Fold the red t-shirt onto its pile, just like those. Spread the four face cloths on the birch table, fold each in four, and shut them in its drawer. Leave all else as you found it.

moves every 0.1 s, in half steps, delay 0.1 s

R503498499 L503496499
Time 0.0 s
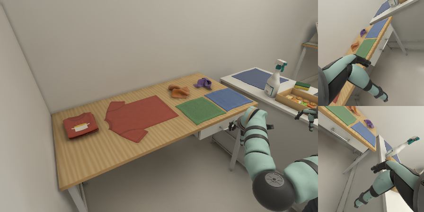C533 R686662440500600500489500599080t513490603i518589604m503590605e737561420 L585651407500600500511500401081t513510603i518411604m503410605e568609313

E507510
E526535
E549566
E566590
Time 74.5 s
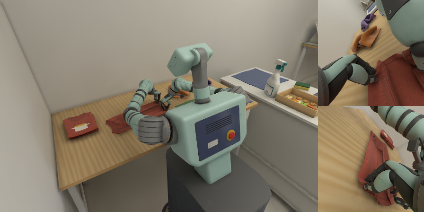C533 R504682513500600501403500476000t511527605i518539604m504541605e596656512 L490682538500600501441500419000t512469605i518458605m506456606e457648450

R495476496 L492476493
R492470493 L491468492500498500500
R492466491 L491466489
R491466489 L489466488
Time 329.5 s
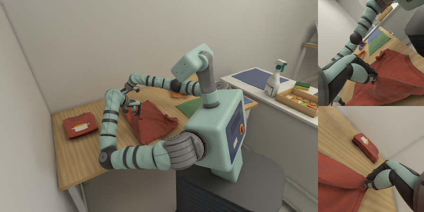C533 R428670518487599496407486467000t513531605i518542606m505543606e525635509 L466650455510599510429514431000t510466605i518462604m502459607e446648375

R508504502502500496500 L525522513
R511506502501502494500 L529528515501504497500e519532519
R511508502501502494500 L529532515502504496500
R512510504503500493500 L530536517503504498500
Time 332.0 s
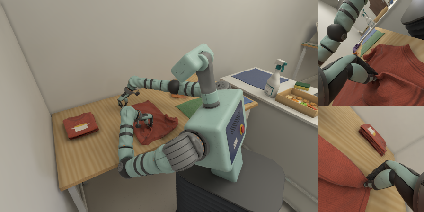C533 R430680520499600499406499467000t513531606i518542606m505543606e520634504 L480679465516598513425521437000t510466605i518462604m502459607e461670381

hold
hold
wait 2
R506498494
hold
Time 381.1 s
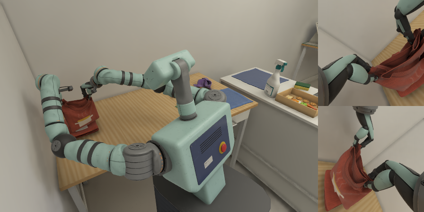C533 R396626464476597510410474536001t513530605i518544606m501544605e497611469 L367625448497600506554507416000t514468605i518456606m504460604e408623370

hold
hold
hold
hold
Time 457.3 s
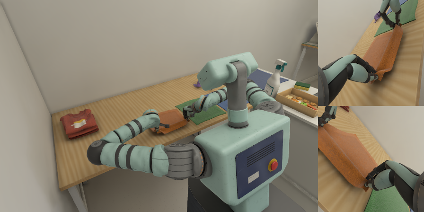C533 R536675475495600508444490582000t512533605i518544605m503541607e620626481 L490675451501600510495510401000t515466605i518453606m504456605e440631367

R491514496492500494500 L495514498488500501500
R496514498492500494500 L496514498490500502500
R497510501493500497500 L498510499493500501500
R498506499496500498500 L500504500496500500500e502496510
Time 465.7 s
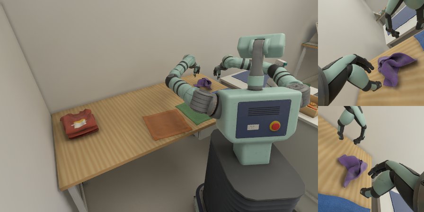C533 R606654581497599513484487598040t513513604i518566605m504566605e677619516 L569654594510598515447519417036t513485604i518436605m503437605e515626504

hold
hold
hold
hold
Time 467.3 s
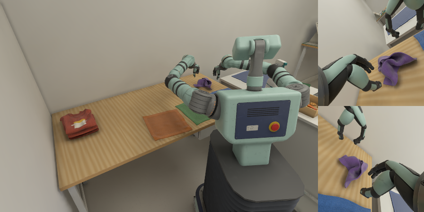C533 R605654580498599513484486598040t513513604i518566605m504566605e676619516 L568654594511598516447519417036t513485604i518436605m503437605e515626504

hold
hold
hold
hold
hold
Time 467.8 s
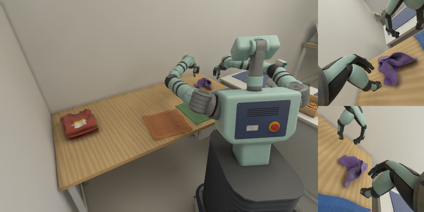C533 R605654580498599513484486598040t513513604i518566605m504566605e676619516 L568654594511598516447519417036t513485604i518436605m503437605e515626504

L502504508500500508500t500499500m500501500
L503512520498500514500t500497500i500501500
L505518528499500518500t501486498i500508499m500504499
L505522530499502520500t500499500i500501500m500501500
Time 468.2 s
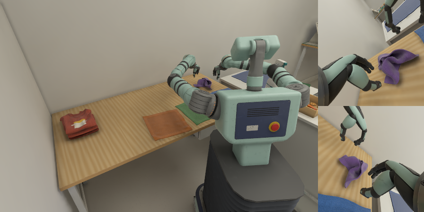C533 R605654580498599513484486598040t513513604i518566605m504566605e676619516 L568657597504599515446514417034t513484604i518437605m503437605e519625506

L505526528499502518500t501488497i500508499m500505499
L507530526501500516500t499504501i500499501m500500501
L509534518500500512500
L512536510500500508500i500497501
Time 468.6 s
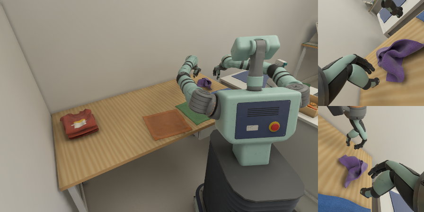C533 R605654580498599513484486598040t513513604i518566605m504566605e676619516 L569664604492599513443506418023t513477604i518442605m503440605e534625510

L512540502
L510540498
L508538496t500501500
L508536492
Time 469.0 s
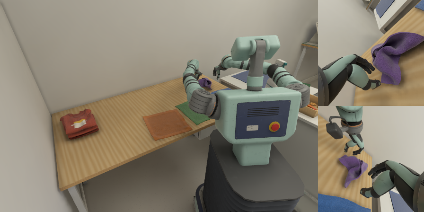C533 R605654580498599513484486598040t513513604i518566605m504566605e676619516 L571673606489599513443505418029t512481605i518440606m503439606e544627511

L508530490
L506522490
L502508490
hold
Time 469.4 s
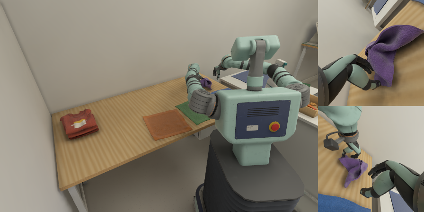C533 R605654580498599513484486598040t513513604i518566605m504566605e676619516 L572680606489599513443505418030t512482605i518440606m503439606e549630510

L500496488
hold
hold
hold
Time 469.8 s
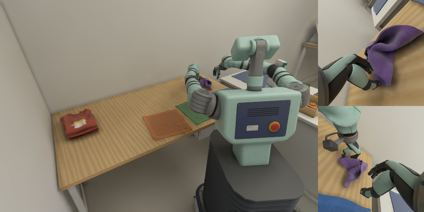C533 R605654580498599513484486598040t513513604i518566605m504566605e676619516 L572680606489599513443505418030t512482605i518440606m503439606e548631510

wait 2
L500498490
L500500488
L500502488
L498502488
L500500490
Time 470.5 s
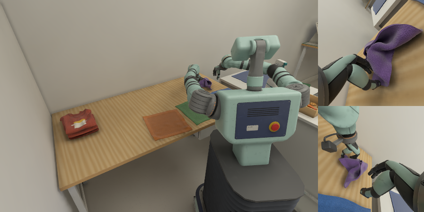C533 R605654580498599513484486598040t513513604i518566605m504566605e676619516 L572682606489599513443505418030t512482605i518440606m503439606e546632510

L500500492
L500502492
Li500499500
Lt501500500
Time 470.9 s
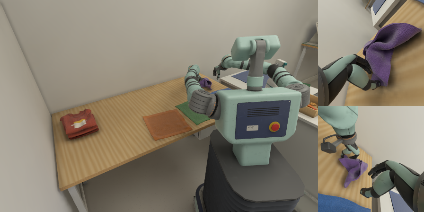C533 R605654580498599513484486598040t513513604i518566605m504566605e676619516 L572682605489599513443505418030t512482605i518440606m503439606e547632510

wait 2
Lt501495500i500505500m500506500
L500502492
Li500506500m500506500
Lt501495500i500506500m500506500
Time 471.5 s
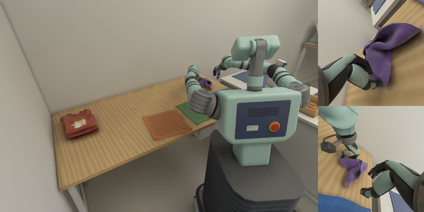C533 R605654580498599513484486598040t513513604i518566605m504566605e676619516 L572682606489599513443505418025t512480605i518442606m503443606e548632510

Lt501495500i500506500m500506500
Lt501495500i500506500m500506500
Lt501494500i500507500m500506500
Lt501494500i500507500m500506500
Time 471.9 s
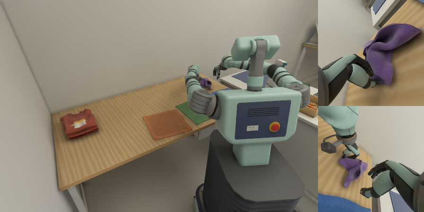C533 R605654580498599513484486598040t513513604i518566605m504566605e676619516 L572682606489599513443505418015t512476605i517448606m503450606e548632510

Lt501494499i500508499m500506499
Lt501494500i500509499m500506500
Lt500494499i500508498m500506499
Li500507498m500506499
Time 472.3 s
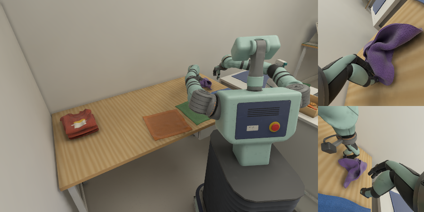C533 R605654580498599513484486598040t513513604i518566605m504566605e676619516 L573682606489599514443505418004t512472605i518455606m503456606e548632510

Lt501492498m500504498
Lt502479492i498514494m501508495
L496504490t504467484i497521489m502512492
Lt505464480i496523487m502514491
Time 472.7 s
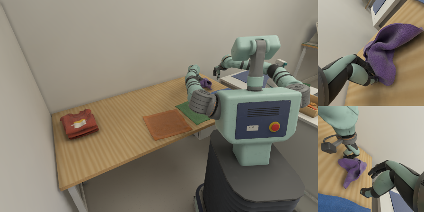C533 R605654580498599513484486598040t513513604i518566605m504566605e676619516 L573682606489599514443505418000t513471605i521459605m503458606e548632510

L498502492t505463480i494520488m502514492
Li495522487
L498502492
Lm502514492
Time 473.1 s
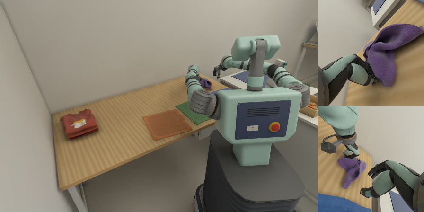C533 R605654580498599513484486598040t513513604i518566605m504566605e676619516 L572682606489599513443505418000t512470605i518459605m503458606e548632510

hold
Li496523487
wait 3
Lt506463480m502515492
L498500492
hold
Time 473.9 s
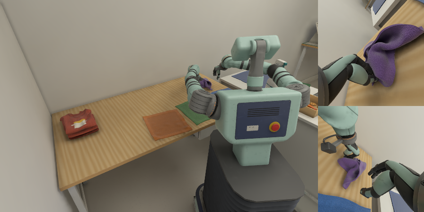C533 R605654580498599513484486598040t513513604i518566605m504566605e676619516 L572682606489599514443505418000t512470605i518459605m503459607e548632510

L498502490i496523486m502515491
hold
hold
L498502492i496524486
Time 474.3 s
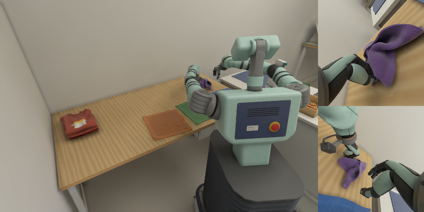C533 R605654580498599513484486598040t513513604i518566605m504566605e676619516 L572682605489598514443505418000t512470605i518459605m503459607e547632510

hold
hold
hold
L496490490
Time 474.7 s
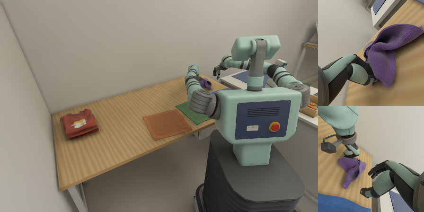C533 R605654580498599513484486598040t513513604i518566605m504566605e676619516 L572682606489599514443505418000t512470605i518459605m503459607e548632510

L492478486500498500500
L487468484500496500500
L485464482500496500500t506471483
L481464481502494500500
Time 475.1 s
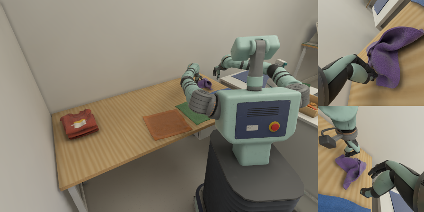C533 R605654580498599513484486598040t513513604i518566605m504566605e676619516 L571678604489599513445505417000t511461603i518463604m504464604e540632510

L477468479502492498500
L471472479502492498500
L467476479502492498500t501504502i500495502m500495501
L465480477500492496500
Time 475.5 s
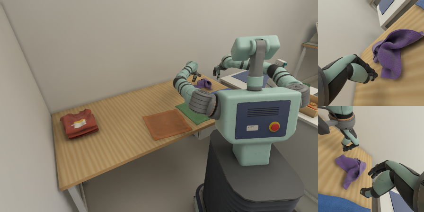C533 R605654580498599513484486598040t513513604i518566605m504566605e676619516 L565672601489598514450507414000t511461603i518463604m504463604e528630508

L465482475502492496500
L467486477502494496500t501494497i499506498m500500499
L473492481502494496500t501495497i500506498
L486494488t501498498i500504498m499499500
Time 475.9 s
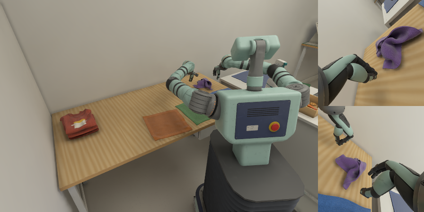C533 R605654580498599513484486598040t513513604i518566605m504566605e676619516 L557669596491598515455509411000t512462604i518458606m503460604e517630504

Lt500501500i500501500m499498501
Lt500501500
hold
hold
